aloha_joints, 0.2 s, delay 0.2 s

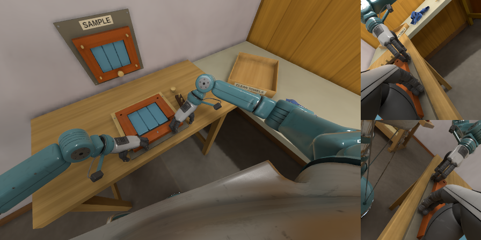R joints 47 38 -52 93 87 -76 -64, 418 -142 890, 0 1 -100, -22 98 1, 68, tips 15 5 124, 21 88 125, 7 88 125. L joints 44 45 -66 120 58 -57 -7, 356 83 890, -1 0 -100, -31 95 0, 66, tips 15 -6 125, 21 -87 125, 7 -88 125. Torso joints 358. Base. Camera 117 -24 1403, 54 -19 -82, -33 -94 0
[0.774, 0.780, -1.155, 2.090, 1.009, -0.991, -0.118, 0.69, 0.015, -0.006, 0.125, 0.021, -0.087, 0.125, 0.007, -0.088, 0.125, 0.814, 0.665, -0.915, 1.628, 1.524, -1.332, -1.119, 0.70, 0.015, 0.005, 0.124, 0.021, 0.088, 0.125, 0.007, 0.088, 0.125, 0.358, 0.000, 0.000, 0.000]

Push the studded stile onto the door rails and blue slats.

[0.814, 0.780, -1.166, 2.034, 1.048, -0.970, -0.145, 0.68, 0.015, -0.007, 0.125, 0.021, -0.088, 0.125, 0.002, -0.087, 0.125, 0.846, 0.623, -0.917, 1.553, 1.516, -1.335, -1.133, 0.70, 0.015, 0.005, 0.124, 0.021, 0.087, 0.125, 0.002, 0.088, 0.125, 0.357, 0.000, 0.000, 0.000]
